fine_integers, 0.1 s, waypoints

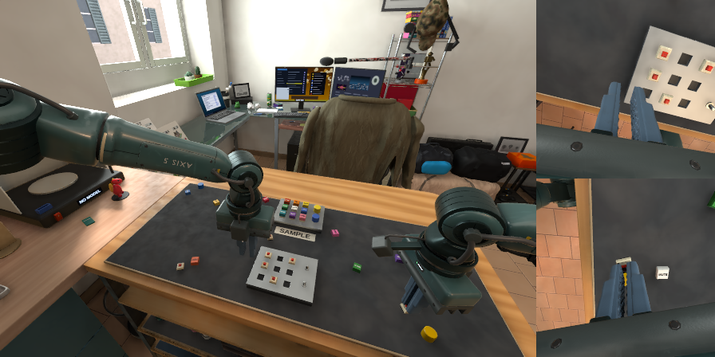R 341 -250 93, 0 -1 -100, 100 5 -1, 5. L 454 61 90, 0 1 -100, -20 -98 -1, 13. Base. Camera 119 3 496, 84 3 -53, 3 -100 0
34117,-24985,9324,21641,22729,-163,514,45400,6099,8959,-31202,3087,14,1314,0,0,0

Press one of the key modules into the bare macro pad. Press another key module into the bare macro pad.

35909,-19961,9872,22329,22060,29,14,45090,11018,9967,-31315,1587,18,1814,-6,-14,2
